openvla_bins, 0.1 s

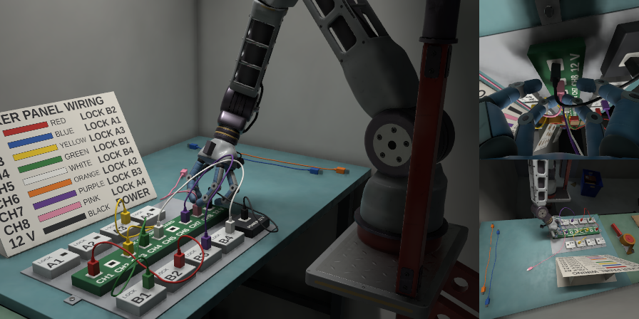R -89 97 1268, -36 93 -12, 77 21 -61, 46, tips 18 -30 130, 18 31 129, -18 12 147, -18 -7 144. Base. Camera 533, 1 -95 -31

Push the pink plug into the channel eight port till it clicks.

128 127 128 128 128 128 93 128 128 128 128 128 128 128 127 127 128 128 128 128 128 128
